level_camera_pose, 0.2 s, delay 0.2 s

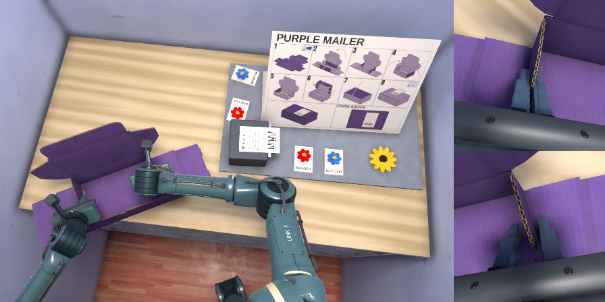R -217 1008 260, -13 93 34, 93 0 36, 26. L -419 1001 179, -24 76 60, 93 1 36, 3. Base. Camera 1026, 0 95 31, 100 1 0
R446752315487593534593500536026 L395750295476576560593501536003 B500500500

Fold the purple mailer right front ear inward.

R449736309491598520592500540052 L395752295476577560593501536001
